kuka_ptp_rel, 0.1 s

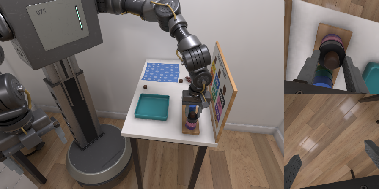R joints 111 44 -114 113 -76 10 157, 484 -315 1048, 0 0 -100, 0 100 0, 110. L joints 87 11 -124 50 -61 19 -101, 655 230 880, 0 0 -100, -83 -56 0, 40. Torso joints 807. Base. Camera 878 -302 1451, -55 54 -63, 73 68 -6

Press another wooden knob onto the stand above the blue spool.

R: PTP_REL {A1 -0.01, A2 -0.03, A3 -0.01, A4 -0.05, A5 0.00, A6 0.01, A7 -0.02}
L: PTP_REL {A1 1.09, A2 0.96, A3 0.70, A4 2.34, A5 -0.74, A6 -0.67, A7 0.76}
